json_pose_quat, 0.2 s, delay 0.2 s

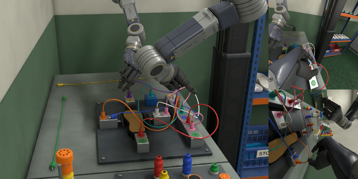R 399 241 162, 58 26 -77, -30 95 9, 11, tips 15 28 124, 15 65 125, 6 44 74, -9 40 66, -21 39 60. L 195 407 211, -72 -2 -70, 0 100 -2, 11, tips 15 -28 124, 15 -65 126, 6 -44 74, -10 -40 66, -21 -39 59. Base. Camera 505 1318 593, -13 -92 -38, -99 14 0
{"right": {"position": [0.399, 0.241, 0.162], "rotation": [0.325, -0.131, 0.932, 0.095], "gripper": 0.011, "thumb": [0.015, 0.028, 0.124], "index": [0.015, 0.065, 0.125], "middle": [0.006, 0.044, 0.074], "ring": [-0.009, 0.040, 0.066], "little": [-0.021, 0.039, 0.060]}, "left": {"position": [0.195, 0.407, 0.211], "rotation": [0.388, -0.002, -0.921, 0.009], "gripper": 0.011, "thumb": [0.015, -0.028, 0.124], "index": [0.015, -0.065, 0.126], "middle": [0.006, -0.044, 0.074], "ring": [-0.010, -0.040, 0.066], "little": [-0.021, -0.039, 0.059]}, "base": [0.000, 0.000, 0.000]}

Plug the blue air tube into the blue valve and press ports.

{"right": {"position": [0.401, 0.243, 0.128], "rotation": [0.371, -0.210, 0.893, 0.146], "ring": [-0.010, 0.040, 0.066]}, "left": {"position": [0.196, 0.407, 0.211], "middle": [0.006, -0.043, 0.074]}}
